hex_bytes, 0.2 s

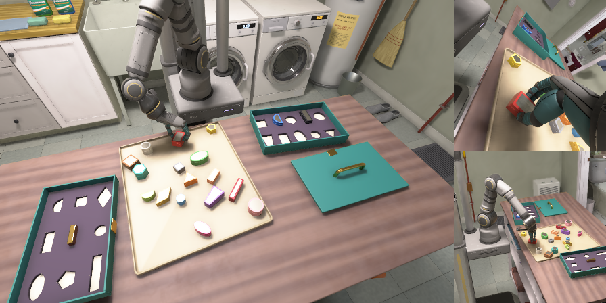R -163 579 559, 0 100 0, 98 0 -19, 29, tips 13 18 104, 20 59 105, 5 59 105. Base. Camera 1478, 1 76 65, 100 -2 0

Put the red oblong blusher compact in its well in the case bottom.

86398D7078017FB789D15800800800800800800800800800800800800
